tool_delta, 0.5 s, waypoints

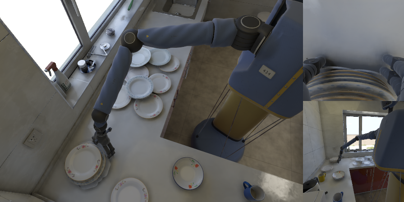R -354 1229 365, -15 96 -23, 79 -2 -61, 122, tips 0 -73 177, 15 72 177, -15 71 177. Base. Camera 1253, -2 86 51, 100 2 0

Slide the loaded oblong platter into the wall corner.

R408463526495493477484t500501500i500489502m500498501 B500500500
